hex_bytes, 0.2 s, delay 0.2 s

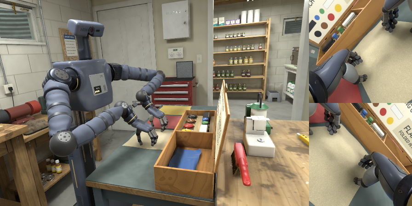R -67 436 909, 3 100 -1, 100 -3 -6, 44, tips 15 17 124, 21 77 125, 4 77 125, -12 76 122, -28 79 109. L -9 436 1083, 3 100 -1, -85 2 53, 44, tips 14 -17 125, 21 -76 126, 4 -77 125, -13 -77 122, -27 -79 109. Base. Camera 432, -2 25 97, 100 7 0

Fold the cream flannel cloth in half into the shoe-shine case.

7F9823801800800800BDF8008008008008008008008008008008008008008008007F77DA7FE800800800A9B8008008008008117F580080080080080D800800800800800800800
